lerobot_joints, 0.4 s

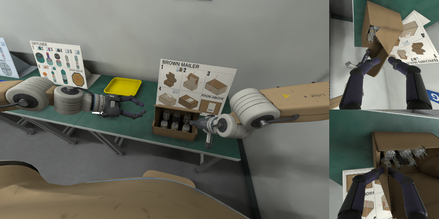R joints 94 17 -108 122 -63 -38 98, 389 -76 122, 47 26 -84, -9 96 25, 0, tips 0 -7 145, 0 7 146. L joints 82 77 -97 140 -23 -12 -17, 359 174 223, 46 -70 -55, 87 48 12, 18, tips 0 17 146, 0 -17 147. Torso joints 529. Base. Head 12 52. Camera 92 17 591, 60 13 -79, 21 -98 0
{"right_j1.pos": 94.0, "right_j2.pos": 17.1, "right_j3.pos": -108.2, "right_j4.pos": 121.9, "right_j5.pos": -63.0, "right_j6.pos": -37.5, "right_j7.pos": 97.8, "right_grip.pos": 0, "right_thumb_x.pos": 0.0, "right_thumb_y.pos": -6.6, "right_thumb_z.pos": 144.9, "right_index_x.pos": 0.0, "right_index_y.pos": 7.2, "right_index_z.pos": 145.9, "left_j1.pos": 82.0, "left_j2.pos": 76.7, "left_j3.pos": -97.0, "left_j4.pos": 139.7, "left_j5.pos": -22.8, "left_j6.pos": -12.0, "left_j7.pos": -16.9, "left_grip.pos": 14, "left_thumb_x.pos": 0.0, "left_thumb_y.pos": 17.4, "left_thumb_z.pos": 146.3, "left_index_x.pos": 0.0, "left_index_y.pos": -16.8, "left_index_z.pos": 146.7, "t1.pos": 528.9, "forward.pos": 0.0, "left.pos": 0.0, "turn_left.pos": 0.0, "pan.pos": 12.0, "tilt.pos": 52.0}

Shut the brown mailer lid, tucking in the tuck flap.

{"right_j1.pos": 93.9, "right_j2.pos": 17.2, "right_j3.pos": -108.2, "right_j4.pos": 121.8, "right_j5.pos": -62.8, "right_j6.pos": -37.4, "right_j7.pos": 97.5, "right_grip.pos": 0, "right_thumb_x.pos": 0.0, "right_thumb_y.pos": 8.1, "right_thumb_z.pos": 137.3, "right_index_x.pos": 0.0, "right_index_y.pos": -14.7, "right_index_z.pos": 133.1, "left_j1.pos": 73.9, "left_j2.pos": 78.2, "left_j3.pos": -98.1, "left_j4.pos": 128.5, "left_j5.pos": -6.4, "left_j6.pos": 14.1, "left_j7.pos": -53.0, "left_grip.pos": 14, "left_thumb_x.pos": 0.0, "left_thumb_y.pos": 17.4, "left_thumb_z.pos": 146.2, "left_index_x.pos": 0.0, "left_index_y.pos": -16.8, "left_index_z.pos": 146.6, "t1.pos": 528.8, "forward.pos": -0.2, "left.pos": -0.2, "turn_left.pos": 0.0, "pan.pos": 11.9, "tilt.pos": 51.9}
